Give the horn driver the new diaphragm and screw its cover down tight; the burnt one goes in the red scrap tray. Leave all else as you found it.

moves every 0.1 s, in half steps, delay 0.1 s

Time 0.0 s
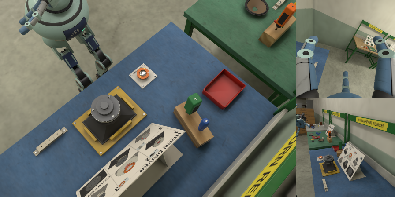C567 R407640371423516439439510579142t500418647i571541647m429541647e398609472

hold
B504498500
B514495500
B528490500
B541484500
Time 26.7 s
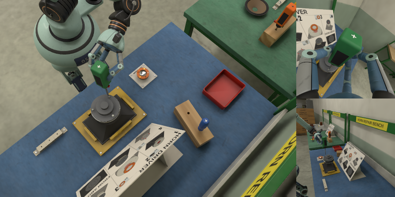C567 R461687351465535413408504539031t500461646i509514642m491514641e420610430

hold
hold
hold
R500504503
R500508503
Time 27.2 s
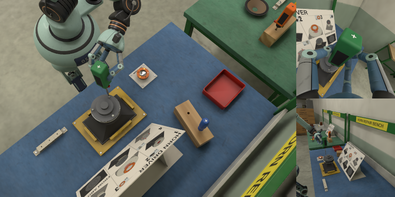C567 R461688351465535413408505539031t500461646i509514642m491514641e420610430

R500510503
R500510503
R500510500
R500512500
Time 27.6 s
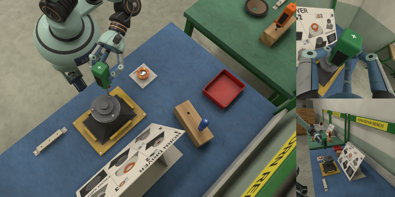C567 R461690351465535413408505539031t500461646i509514642m491514641e422610429

R500514500
R500512500
R500512500m507486494
hold
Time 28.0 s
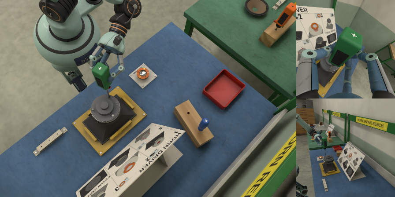C567 R461691352465534413408506539031t500461646i509513642m493514640e423610428

hold
hold
Rm504486494
hold
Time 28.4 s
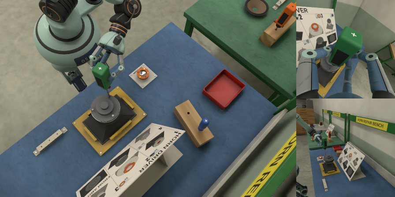C567 R461691352465534413408506539030t500461646i509513642m494514640e423610429

hold
R498512499
hold
Ri491487492m506487494
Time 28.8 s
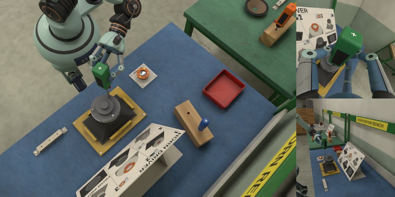C567 R461691352465534412408507539030t500461646i509513642m494513640e423610429

hold
hold
R498510499
hold
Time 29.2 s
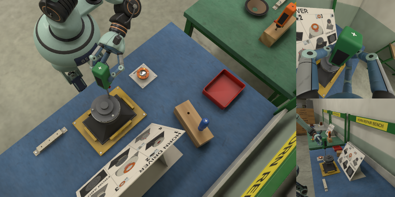C567 R461691352465534412408507539030t500461646i509513642m494514640e423610429

hold
hold
hold
hold
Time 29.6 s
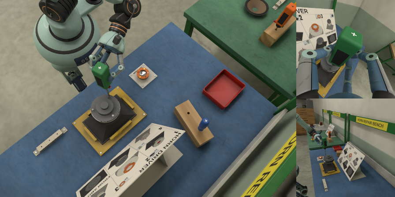C567 R461691352466534412408507539030t500461646i509513642m494514640e423610429

hold
hold
hold
hold
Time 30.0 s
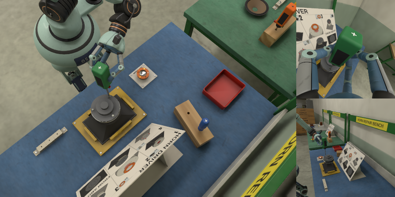C567 R461691352466534412408507539030t500461646i509513642m494514640e422610429

hold
hold
R500512497
hold
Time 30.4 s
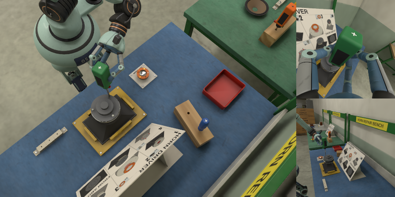C567 R461691352466534412408507539030t500461646i509513642m494514640e422610429

hold
hold
hold
hold
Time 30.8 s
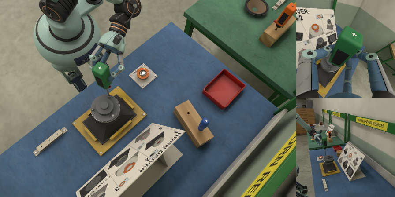C567 R461691352466534412408507539030t500461646i509513642m495514640e423610429

R498502499
R498492499
R498474499
R503458500500498503500
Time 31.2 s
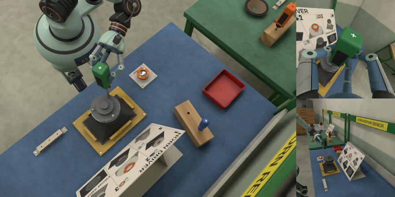C567 R461688351465535413408506539031t500462646i508514641m493514641e420610430

R526462494502488501500i493486493m508486492
R552474486502476501500
R571486480500468500500
R580492479498464499500
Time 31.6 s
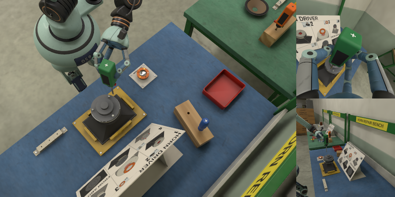C567 R471682349479535409403505525031t500462646i508514641m493514641e418609431

R583496478498462499500
R583496478500462500500
R581498480500462500500
R583498478500462497500
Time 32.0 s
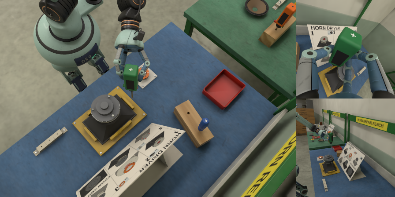C567 R490682344504535407400504498031t500462646i508514641m493514641e421610429

R581504480500460497500
R582510483500460497500
R585516485501462498500
R584526490501462498500
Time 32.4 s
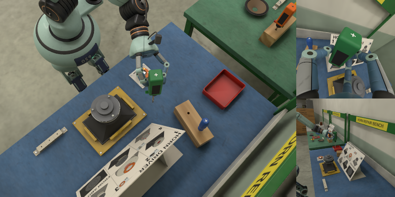C567 R509684340530536411405505470031t500462646i508514641m493514640e426611426

R584538494500462497500
R583550498500464500500
R579554500500470500500
R572554503501476498500
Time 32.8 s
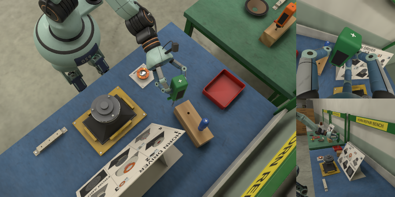C567 R528694339551535422415505447031t500462646i508514641m493514640e436615420

R565552505501484498500
R556546504500492497500
R545546503500496497500
R528542503
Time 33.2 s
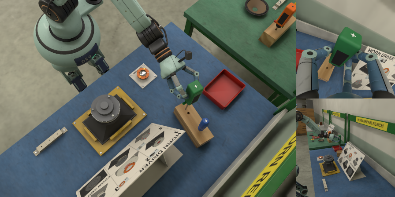C567 R540705340557535426419506441031t500462646i508514641m493514640e448622414

R512526501
hold
hold
R499498502
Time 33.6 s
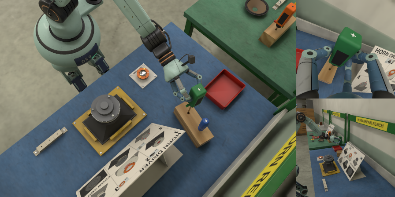C567 R542708340557535426420506441031t500462646i508514641m493514640e451624413

hold
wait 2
R501510498
R502522497501500498500i494486494m509486492
R502536497
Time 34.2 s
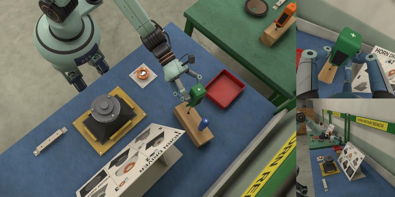C567 R542710340557535426420507441031t500462646i508514641m493514640e452625412

R500544500
R500552500
R500556500
R500550500
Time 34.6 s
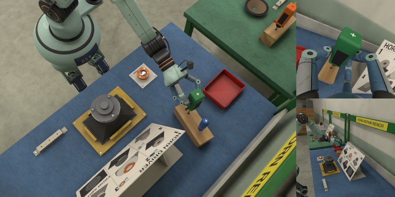C567 R543720340558535426420507441031t500462646i508514641m493514640e459630409

R499540502t500519495i495489496m508491494
R499522502t500506499i498496499m502496498
Rt500499500i501500500m499500500
Rt500497500i503501500m497501500
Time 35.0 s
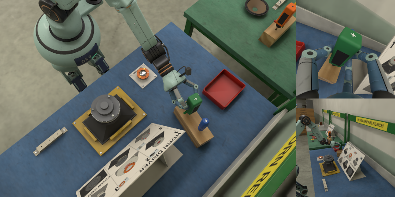C567 R543728340558535426420507441032t500461646i509514642m493514641e462633407

Rt500495499i505502500m496502500
Rt500491500i522509503m478509504
Ri524507504m476506505
R500502500t500499501i519505504
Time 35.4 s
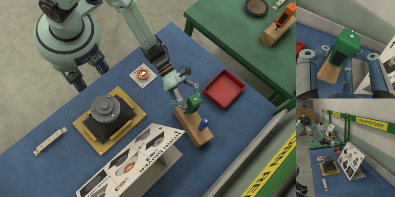C567 R543727340558535426420507441051t500453646i520518643m482519643e461633407

Rt500505500i510501502m489500502
Rt500508500
Ri502499501m497500501
hold
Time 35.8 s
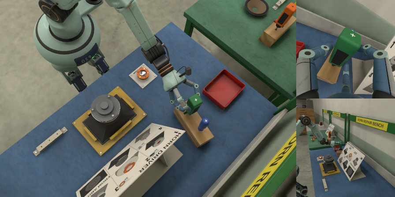C567 R543727340558535426420507441065t500457647i534521646m466520646e462633407

Ri501500500
Rm499500500
hold
R495500506t500492500i508504500m493504500
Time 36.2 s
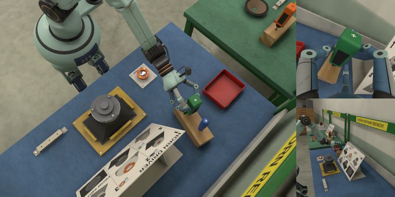C567 R543727340558535426420507441066t500459647i535521647m465521647e462633407

R486500522t500490500i509505500m492504500
R475496541
R465490559t500496500m496502500
R458478558501508498500t500499500
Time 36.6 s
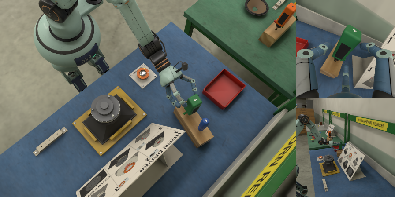C567 R537726348558535426420508441084t500450647i543525647m457525647e459629411

R451450533505528489500
R445430507512548484500
R438430494519558481500
R432438488521560481500
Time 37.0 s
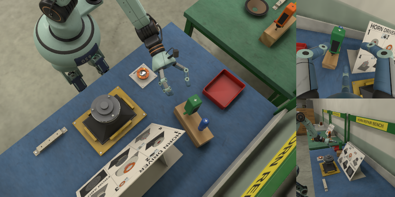C567 R525714351538536415408520468085t500449647i544525647m457525647e450621419

R426452483524560480500
R427468481527560483500
R427480481530558482500
R430488481531556481500
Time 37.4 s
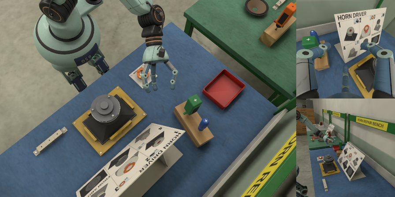C567 R507706348506551414408535515085t500449647i544525647m457525647e441617422

R430492481531556481500
R433494481533556479500
R435496480534554478500
R435496480532552476500
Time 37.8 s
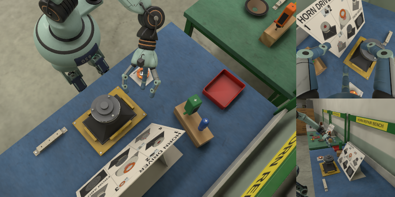C567 R492706344483571432429539559085t500449647i544525647m457525647e436615421

R434496482530552475500
R434498482530552472500
R435500480530550472500
R437502481530550472500
